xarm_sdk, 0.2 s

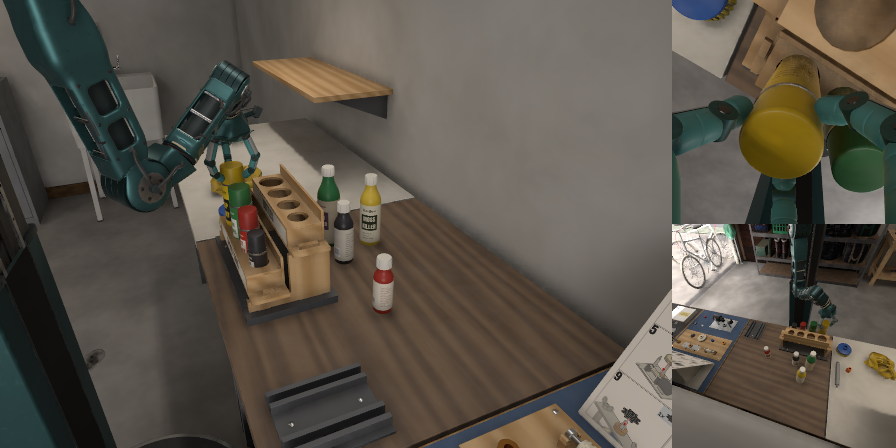R 302 288 227, -2 14 -99, 12 -98 -14, 48, tips 0 -33 152, 28 16 152, -28 16 152. Base. Camera 269 -741 619, 24 85 -47, 96 -27 -1
arm.set_servo_cartesian([301.9, 288.0, 227.2, -172.0, 0.4, 7.0])
arm.set_gripper_position(278)
arm.move_thumb(0.0, -32.6, 152.0)
arm.move_index(28.0, 16.1, 151.7)
arm.move_middle(-28.2, 16.3, 151.8)
base.move(0.0, 0.0, 0.0)

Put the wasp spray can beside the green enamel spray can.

arm.set_servo_cartesian([301.8, 288.3, 224.6, -171.9, 0.4, 7.0])
arm.set_gripper_position(194)
arm.move_thumb(0.0, -20.6, 148.0)
arm.move_index(13.0, 7.1, 145.7)
arm.move_middle(-13.2, 6.3, 145.7)
